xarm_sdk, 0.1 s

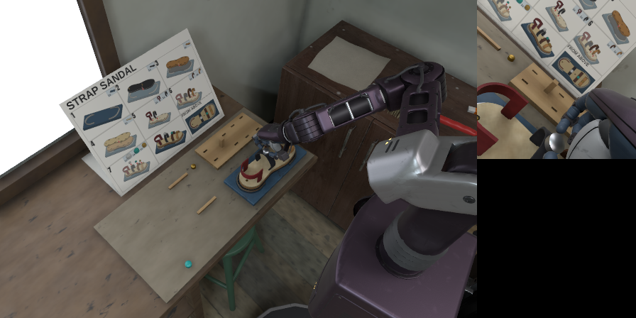R 399 -306 100, 0 0 -100, 99 -16 0, 13, tips 14 21 90, 14 57 91, 5 37 58, -9 34 52, -18 33 47. Base. Camera 137 290 960, 30 -50 -81, -84 -54 3
arm.set_servo_cartesian([399.3, -305.6, 99.6, 179.9, -0.2, 80.8])
arm.set_gripper_position(140)
arm.move_thumb(14.1, 21.3, 90.2)
arm.move_index(14.4, 57.3, 91.3)
arm.move_middle(5.4, 37.0, 58.1)
arm.move_ring(-8.6, 34.3, 51.6)
arm.move_little(-18.1, 33.2, 46.7)
base.move(0.0, 0.0, 0.0)

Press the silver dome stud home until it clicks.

arm.set_servo_cartesian([400.0, -305.8, 108.8, 179.9, -0.2, 80.8])
arm.set_gripper_position(136)
arm.move_thumb(14.3, 21.4, 90.1)
arm.move_index(14.5, 57.5, 91.3)
arm.move_middle(5.4, 36.9, 61.1)
arm.move_ring(-8.7, 34.4, 53.3)
arm.move_little(-18.3, 33.6, 48.8)
